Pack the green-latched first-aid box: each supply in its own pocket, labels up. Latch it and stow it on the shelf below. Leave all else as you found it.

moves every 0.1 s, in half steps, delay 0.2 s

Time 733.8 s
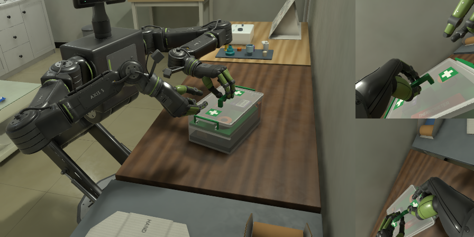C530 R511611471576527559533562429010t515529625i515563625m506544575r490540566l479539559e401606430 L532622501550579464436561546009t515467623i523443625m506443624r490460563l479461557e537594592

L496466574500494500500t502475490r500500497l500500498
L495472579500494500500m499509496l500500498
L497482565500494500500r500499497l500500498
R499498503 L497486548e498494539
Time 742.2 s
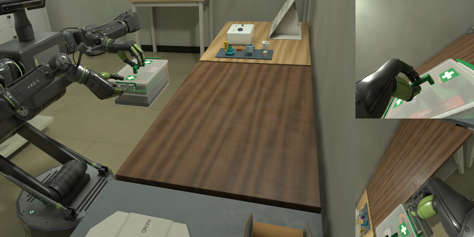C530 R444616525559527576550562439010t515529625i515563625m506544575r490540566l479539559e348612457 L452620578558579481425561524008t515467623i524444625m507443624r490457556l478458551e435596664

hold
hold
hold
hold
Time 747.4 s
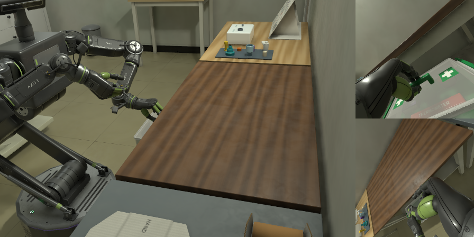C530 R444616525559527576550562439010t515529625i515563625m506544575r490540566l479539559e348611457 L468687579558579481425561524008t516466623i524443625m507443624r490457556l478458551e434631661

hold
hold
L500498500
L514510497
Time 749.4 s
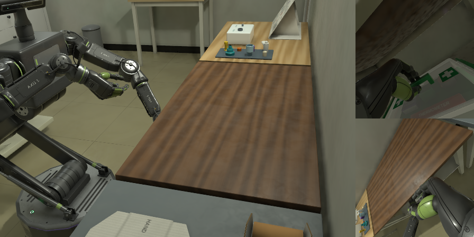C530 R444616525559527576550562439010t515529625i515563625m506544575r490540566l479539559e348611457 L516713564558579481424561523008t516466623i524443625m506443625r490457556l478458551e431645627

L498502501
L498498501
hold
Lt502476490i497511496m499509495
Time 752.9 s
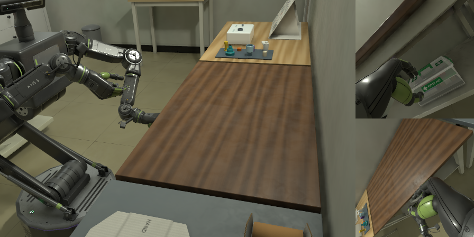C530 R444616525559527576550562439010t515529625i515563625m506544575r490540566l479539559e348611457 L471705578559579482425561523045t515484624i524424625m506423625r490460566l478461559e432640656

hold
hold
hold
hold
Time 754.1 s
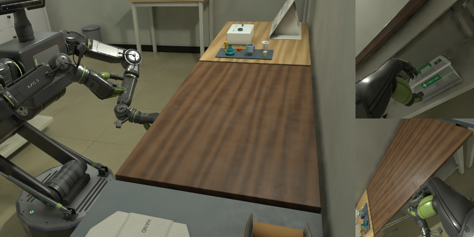C530 R444616525559527576550562439010t515529625i515563625m506544575r490540566l479539559e348611457 L469706579559579482425561523045t515484624i524424625m506423625r490460566l478461559e432641656

done
